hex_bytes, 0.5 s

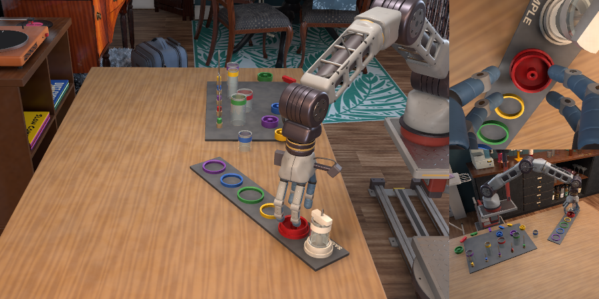R 161 718 1036, 0 100 0, -43 0 -90, 56, tips 19 -36 147, 18 36 146, -18 36 146, -18 -36 147. Base. Camera 772, 1 48 88, 100 -1 0

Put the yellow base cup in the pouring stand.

5C22FE71F8008008008AC8008008008007F1800800800800800800800800800800
